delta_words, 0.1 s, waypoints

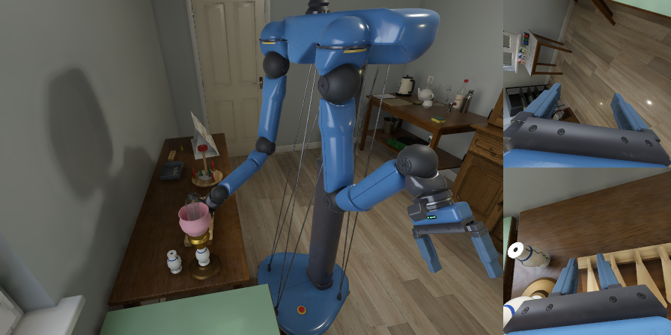R -320 799 862, -68 73 -6, -8 0 100, 36. L 397 439 328, 24 73 -63, -40 67 62, 94. Base. Camera 1668, -2 50 86, 100 5 0

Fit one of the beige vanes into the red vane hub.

R left 5 down 10 cw 1 close 15 L down 1 B500500500
